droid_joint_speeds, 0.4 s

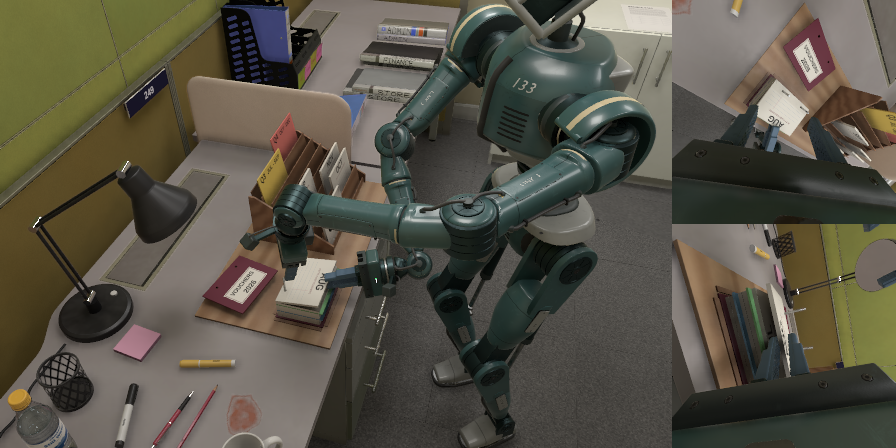R joints 52 -8 -121 62 -13 -94 40, 503 31 82, 96 -21 -17, 16 -9 98, 13. L joints 85 20 -94 59 -78 67 -145, 606 76 229, 8 -34 -94, -3 -94 33, 70. Torso joints 468. Base. Camera 703 883 1047, -18 -72 -67, -96 26 -2

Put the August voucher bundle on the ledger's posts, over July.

[0.18, 0.43, 0.19, 0.92, 0.14, -0.22, -0.09, 0.88, 0.00, 0.00, 0.00, 0.00, 0.00, 0.00, 0.00, 0.36, 0.000, 0.000, 0.000, 0.000]
